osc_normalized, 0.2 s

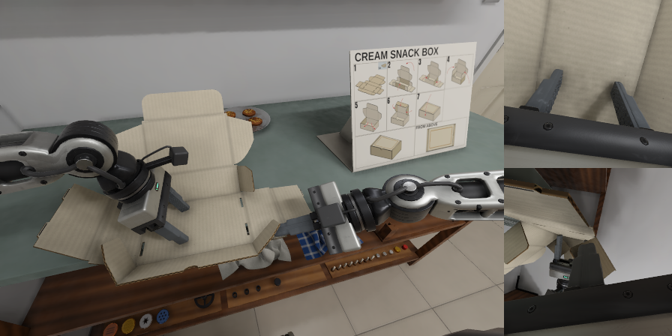R 296 -117 32, 21 87 -45, -91 1 -41, 0. L 370 69 17, -1 -35 -94, -100 2 0, 65. Base. Camera 120 -19 363, 73 -17 -67, -23 -97 0

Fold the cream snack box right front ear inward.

[0.059, 0.075, 0.069, -0.098, 0.225, -0.026, 0.99, 0.000, 0.000, 0.000, 0.000, 0.000, 0.000, -0.19, 0.000, 0.000, 0.000]
